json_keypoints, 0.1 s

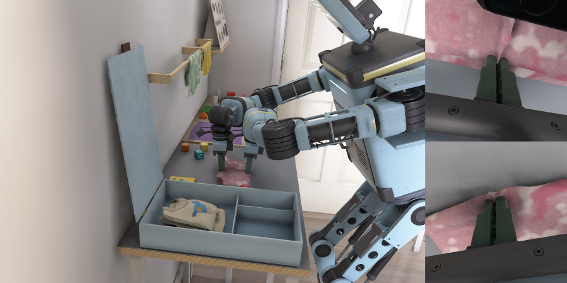R 522 -76 14, -6 1 -100, -14 -99 0, 3. L 422 -66 14, 7 -1 -100, -14 -99 0, 3. Base. Camera 573 1206 648, -1 -92 -38, -100 0 4
{"right": {"points": [529.8, -77.4, 134.0, 523.7, -64.7, 14.3, 520.4, -87.6, 14.3]}, "left": {"points": [413.7, -64.5, 133.6, 420.2, -77.4, 13.9, 423.5, -54.5, 13.8]}, "base": [0.0, 0.0, 0.000]}

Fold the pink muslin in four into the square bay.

{"right": {"points": [530.1, -77.9, 133.0, 523.4, -66.9, 13.3, 520.6, -86.7, 13.3]}, "left": {"points": [414.0, -64.6, 132.6, 420.1, -78.3, 12.8, 423.7, -53.5, 12.8]}, "base": [-0.1, 0.2, 0.000]}
